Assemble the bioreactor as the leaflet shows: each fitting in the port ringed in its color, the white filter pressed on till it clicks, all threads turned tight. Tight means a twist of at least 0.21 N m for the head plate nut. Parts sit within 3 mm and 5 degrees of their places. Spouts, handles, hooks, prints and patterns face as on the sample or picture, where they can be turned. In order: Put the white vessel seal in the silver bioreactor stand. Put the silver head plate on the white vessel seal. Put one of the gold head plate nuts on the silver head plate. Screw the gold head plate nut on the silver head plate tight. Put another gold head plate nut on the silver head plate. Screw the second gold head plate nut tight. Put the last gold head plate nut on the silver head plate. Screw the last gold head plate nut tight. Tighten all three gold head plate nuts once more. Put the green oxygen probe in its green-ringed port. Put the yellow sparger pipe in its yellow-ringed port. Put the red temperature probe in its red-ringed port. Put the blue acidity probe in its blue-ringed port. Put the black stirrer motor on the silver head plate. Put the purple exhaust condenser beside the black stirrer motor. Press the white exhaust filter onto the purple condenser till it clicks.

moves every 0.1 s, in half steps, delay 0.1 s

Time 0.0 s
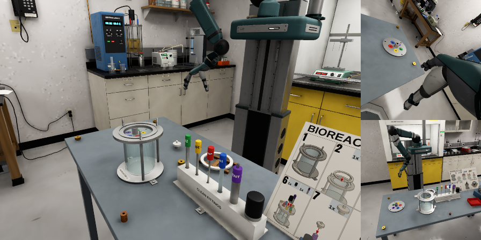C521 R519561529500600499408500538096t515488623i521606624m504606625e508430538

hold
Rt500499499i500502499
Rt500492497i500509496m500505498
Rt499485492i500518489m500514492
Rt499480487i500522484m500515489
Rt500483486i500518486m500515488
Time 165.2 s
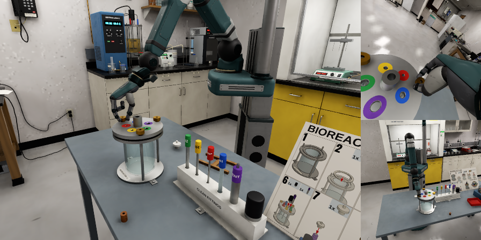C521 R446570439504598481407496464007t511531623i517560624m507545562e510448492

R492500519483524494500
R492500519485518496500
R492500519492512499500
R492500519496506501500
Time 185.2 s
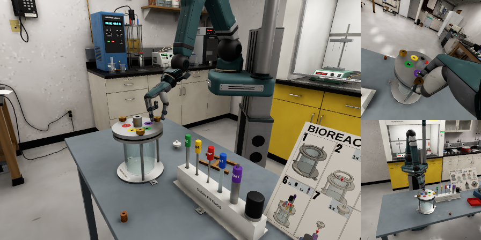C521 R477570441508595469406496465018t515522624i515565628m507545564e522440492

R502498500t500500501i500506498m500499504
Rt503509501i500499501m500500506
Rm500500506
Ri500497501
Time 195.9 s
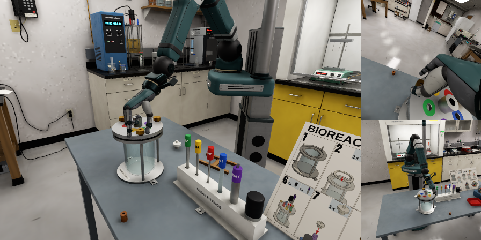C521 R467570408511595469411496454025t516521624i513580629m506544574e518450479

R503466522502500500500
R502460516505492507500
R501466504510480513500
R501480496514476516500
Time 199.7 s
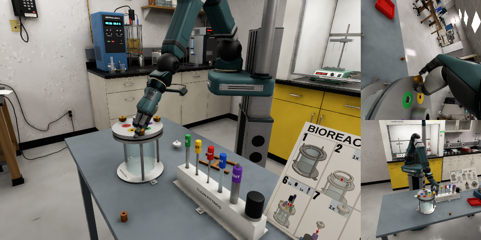C521 R468571412469595506473498404011t515533622i515576629m507544571e521449478

Rt505545486i504473486m500500497
Rt505547484i504474486m500500497
Ri504475488m500500497
R495500491498502500500t507548479i504476491m500500497
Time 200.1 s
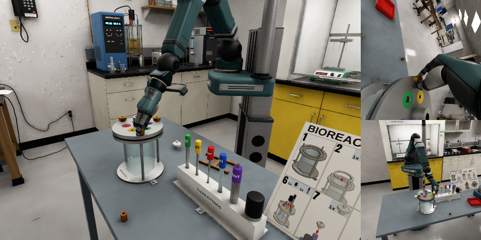C521 R468570412469595507473498404007t513534627i515568625m506544567e521449478

R495498491496506497500t507548478m500500497
R495498489493512491500i504475491
R493498489492520485500i504475491
R491498489490524483500t509548478i504474491m500501499
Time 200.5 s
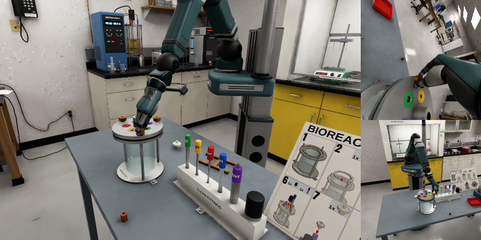C521 R468570412473596506468497405006t512535627i515569625m506544564e520449478

R491498489490526483500
R489498491490526483500
R487498494488528483500t513548478
R487498494488528483500
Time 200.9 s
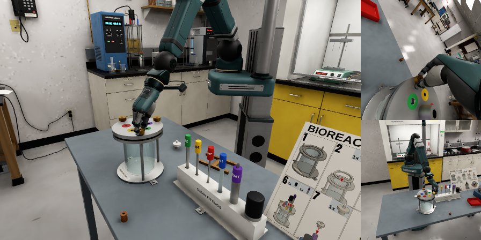C521 R469570412487599504451497413006t508536626i515569625m506545563e520449478

R485498496486528484500t516548478i503475491
R485498496486528486500
R486498498486528486500t519548477
R486498498484530486500
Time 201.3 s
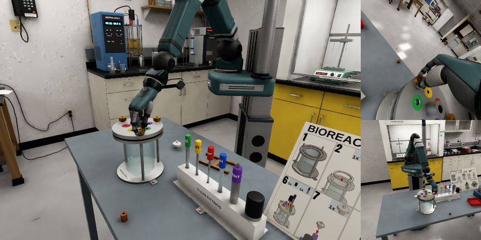C521 R469570411499600496434497425006t505536626i516569625m506545563e519449479

R486500500482530486500t522549477i503475492
R484500500482528488500
R486500502482528488500
R486500500480528488500
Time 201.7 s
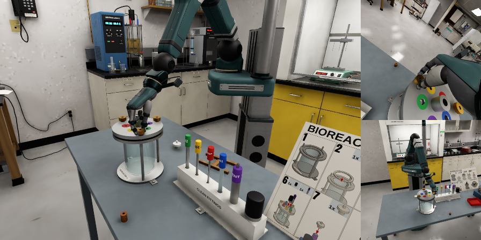C521 R469570411509598483419497442004t503538625i519569625m506545563e518449480

R486500500483524490500
R490502497485518494500t516543481i502472489
R497500490
hold
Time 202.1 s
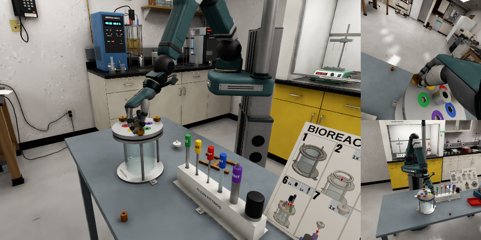C521 R467570413512595472411497454000t504542624i518568625m506546563e518449480

R499500490498500500500
hold
R500500488
hold
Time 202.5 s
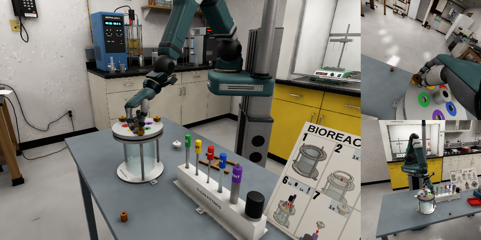C521 R467570413512595471410498456000t503543624i519567625m506546563e518449481

R500502498500500500500
hold
Rt513530485i500476490
R512498498
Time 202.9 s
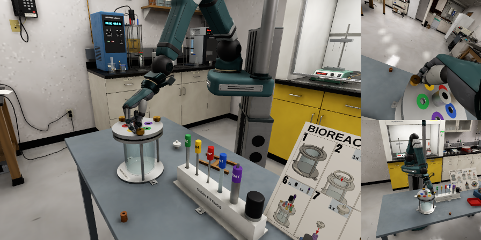C521 R465570413512595471410498456000t507554621i520561623m506548563e517449481

Rt512526486
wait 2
Rm500498500
Rt509515492i501486494m500498502
Rt508491501i500499500m500497506
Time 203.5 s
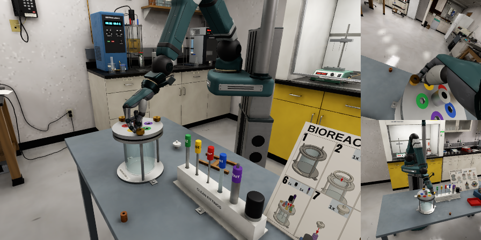C521 R465570413512595471410498456000t508555621i518560623m506548563e517449481

Rt507474503i499510502m499497510
Rt506466504i498512503m500496508
Rt508463504i498512502m500499505
Rt510461505i499505501m500500503
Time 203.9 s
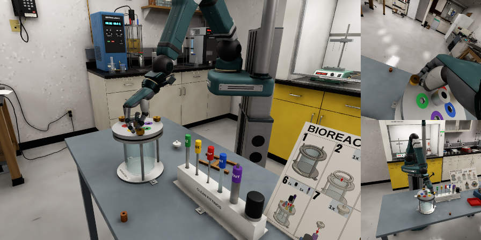C521 R465570413512595471410497456000t507548618i516569625m506544571e517449481

Rt513460505i499500500m500501502
Rt510481501
Rt501504501m500500501
R497500504t497512501i500499500
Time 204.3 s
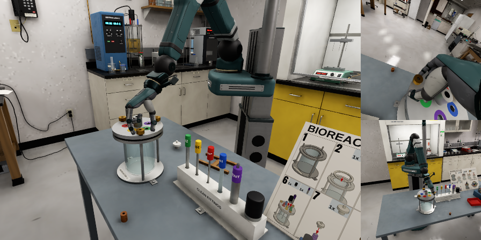C521 R468570412512595471411498455036t519508623i515573626m506544574e518449480

Rt496512501
Rt498507500
hold
hold
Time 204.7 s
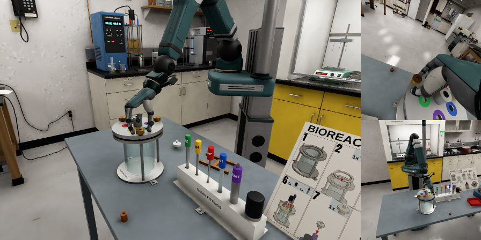C521 R467570413512595471410498456023t515520625i515573626m506544574e518449481

hold
R501482494498500500500
R503464492500498502500
R506458503505490505500
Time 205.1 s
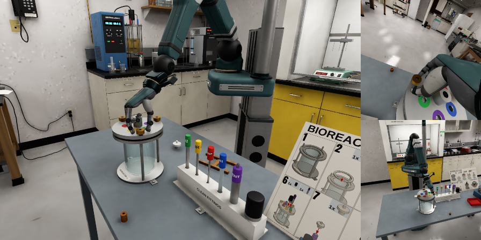C521 R467569412512595471410497456022t515521624i515573626m506544574e518448481

R508464519509484511500
R512478529512480513500
R512490531514480514500
R514498530514478514500
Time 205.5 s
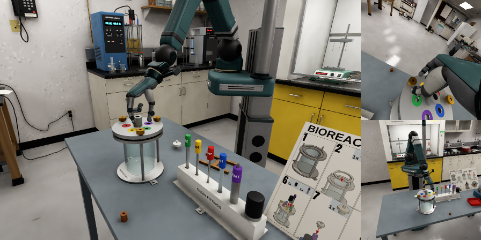C521 R468562416507597478416494447022t515521624i515573626m506544574e522443486

R514500530514478514500
R512500531514478514500
R512500529512480515500
R514500530512480515500
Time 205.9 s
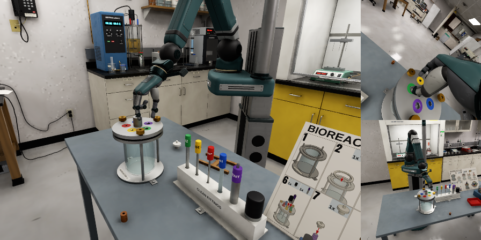C521 R471561423499599489427491433022t515521624i515573626m506544574e525440489

R514498530514478514500
R514500530514478514500
R512502531514480514500
R512500531514480514500
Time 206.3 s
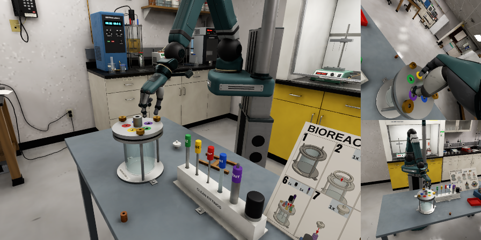C521 R474561431487599498441491420022t515521624i515573626m506544574e527437493

R512500531514480514500
R514502530514480514500
R514508530512480515500
R511520527512482513500
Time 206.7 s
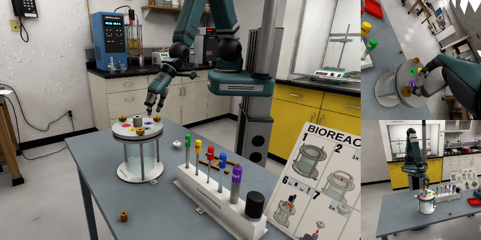C521 R476562437477597505453493412022t515521624i515573626m506544574e529436495

R509534521509486509500
R503538512505492505500
R501534504
R500520502
